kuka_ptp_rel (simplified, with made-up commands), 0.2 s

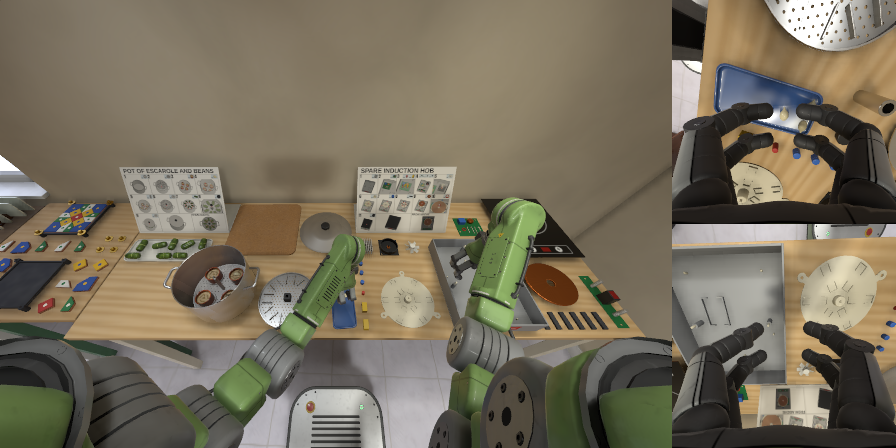R joints 30 -12 77 47 121 147 1, 455 -412 202, 0 0 -100, 0 100 0, 43, tips 18 -30 146, 18 30 146, -18 30 146, -18 -30 146. L joints -32 0 39 62 130 131 3, 450 -17 69, -3 7 -100, 94 35 0, 22, tips 19 19 131, 18 -19 131, -18 -19 130, -18 19 130. Torso joints 847. Base. Head 0 49. Camera 111 -1 831, 65 0 -76, 0 -100 0

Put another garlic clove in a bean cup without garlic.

R: GRIP(43.6)
L: PTP_REL {A1 0.31, A2 0.87, A3 -2.49, A4 -0.05, A5 2.43, A6 -3.11, A7 1.84}
L: GRIP(22.1)
